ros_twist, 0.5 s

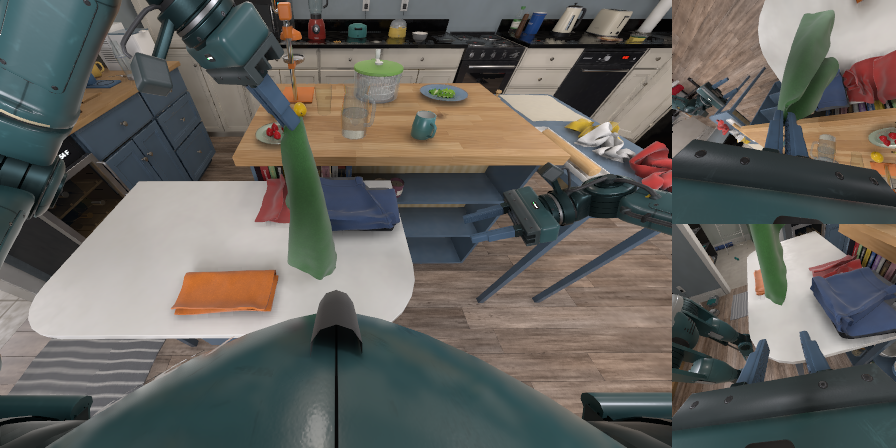R 420 -296 1031, 7 86 -50, 100 -8 1, 44. L 434 70 1258, 21 -46 -86, 70 69 -20, 5. Base. Head 0 49. Camera 107 0 1400, 66 0 -75, 0 -100 0

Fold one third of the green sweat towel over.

right_twist: {linear: {x: 0.000, y: 0.000, z: 0.000}, angular: {x: 0.00, y: 0.00, z: 0.00}}
right_gripper: {position: 0.044}
left_twist: {linear: {x: 0.000, y: 0.000, z: 0.000}, angular: {x: 0.00, y: 0.00, z: 0.00}}
left_gripper: {position: 0.000}
cmd_vel: {linear: {x: 0.000, y: 0.000}, angular: {z: 0.000}}
head: {pan: 0.00, tilt: 0.00}
